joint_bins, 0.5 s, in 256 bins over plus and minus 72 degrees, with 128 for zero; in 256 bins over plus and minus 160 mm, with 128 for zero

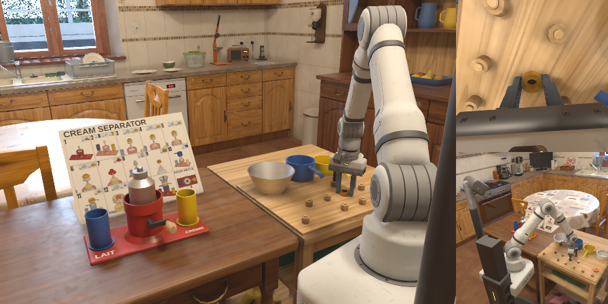R joints 43 37 114 1 29 -152, 416 -330 24, 0 0 -100, 95 32 0, 33. Torso joints 486. Base. Camera -256 676 582, 75 -57 -33, -61 -79 -3

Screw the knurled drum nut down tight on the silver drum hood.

115 115 136 128 133 126 60 128 128 128 128
